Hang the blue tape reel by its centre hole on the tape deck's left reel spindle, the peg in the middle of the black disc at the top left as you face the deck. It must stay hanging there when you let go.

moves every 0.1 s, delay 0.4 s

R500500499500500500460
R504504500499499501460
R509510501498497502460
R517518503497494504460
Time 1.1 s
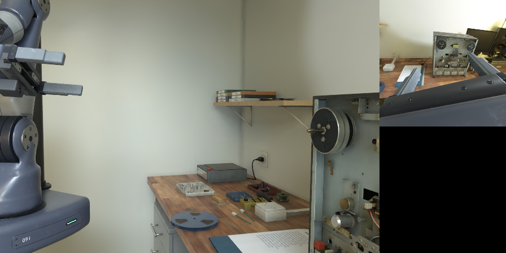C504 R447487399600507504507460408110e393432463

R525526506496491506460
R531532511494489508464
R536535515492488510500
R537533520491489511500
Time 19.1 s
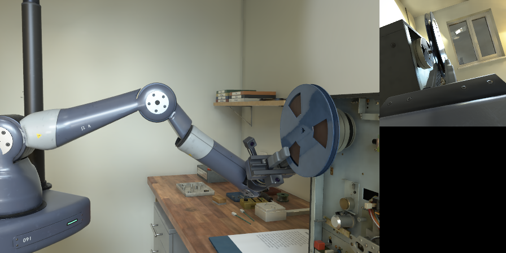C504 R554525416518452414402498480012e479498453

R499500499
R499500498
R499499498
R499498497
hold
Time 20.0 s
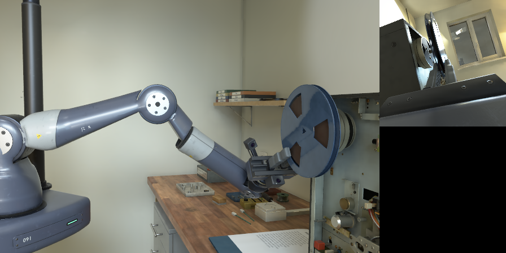C504 R554525416518451415402498480012e479499453

hold
hold
hold
R501498500
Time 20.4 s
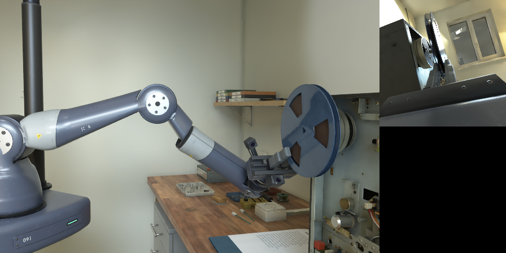C504 R554525416518452414402498480012e479499453

R504498501
R507498501500500500500
R508498502501500500500
R506497502502500500500
R504497501
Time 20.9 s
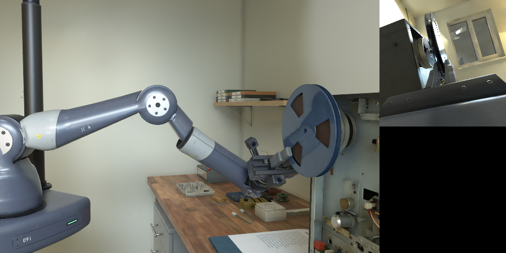C504 R555525416518452414402498480012e479499453

R503499500499500500500
R502500498496500499500
R502500498495499500500
R502500498496499500500
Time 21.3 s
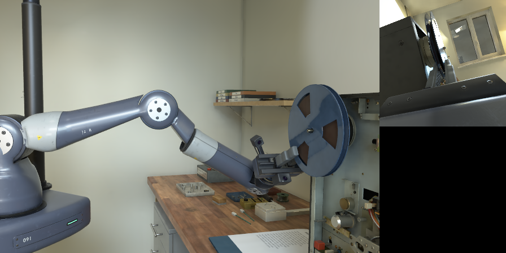C504 R559524417518454413402499480012e479502454

R501498499499500500500
R502498501501500500500
R503497501502500500500
R503498501
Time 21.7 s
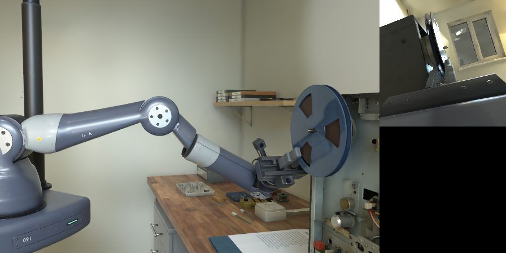C504 R560525417518450415402498480012e480506453

R501498500
hold
hold
R499499499500499501513
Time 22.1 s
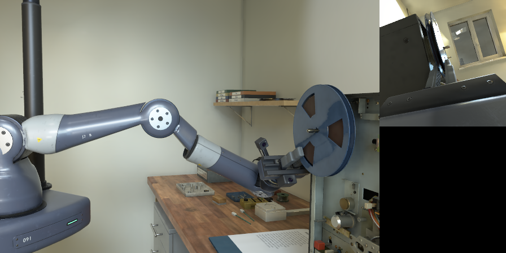C504 R562525418518452414402499481012e480508454

R498499499
hold
R497500500
R497502506
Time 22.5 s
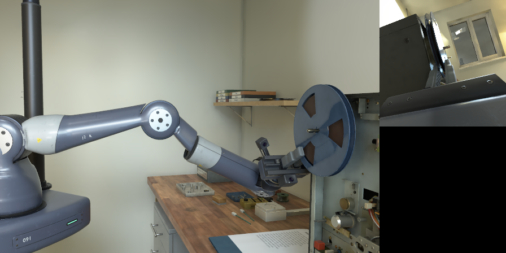C504 R562525418517452414402499481012e481509454

R496506512
R494509517
R490510519
R478509514
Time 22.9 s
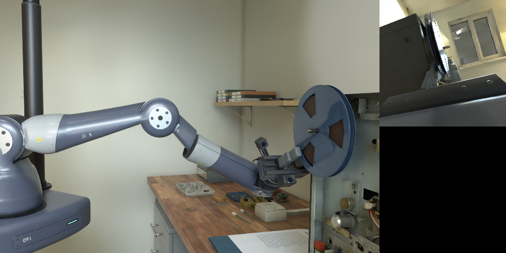C504 R561525418518452414402498480025e480507454

R466507507501500499500
R461504501
R463503498
R471502498
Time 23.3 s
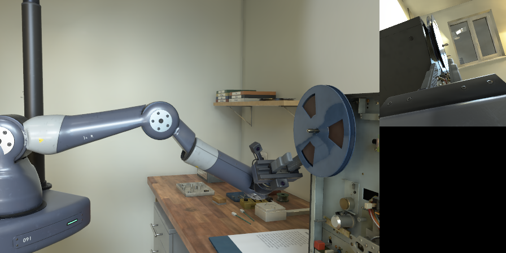C504 R558529425519452414402498480025e480509458

R480501498
R490500499
R496499499
hold
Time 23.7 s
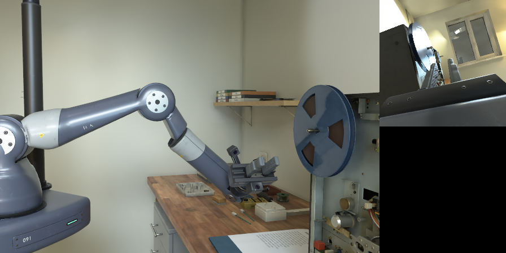C504 R543531426519452414402498480025e477498460

hold
hold
hold
R498499500
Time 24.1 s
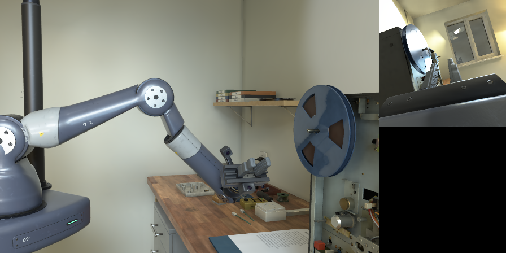C504 R539532426518452414402499480025e476495460

hold
hold
R498499499
hold
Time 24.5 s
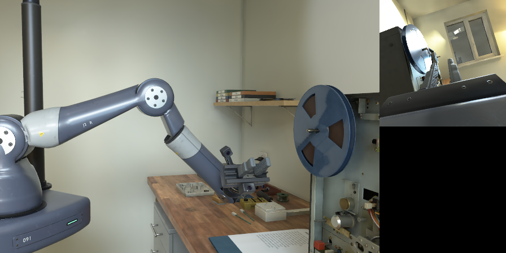C504 R539532426518452414402499480025e476495460

hold
hold
hold
hold
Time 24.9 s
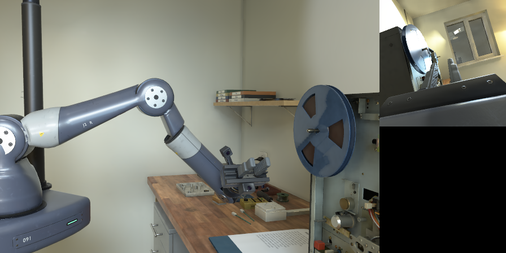C504 R539532426518452414402499480025e476495460

done
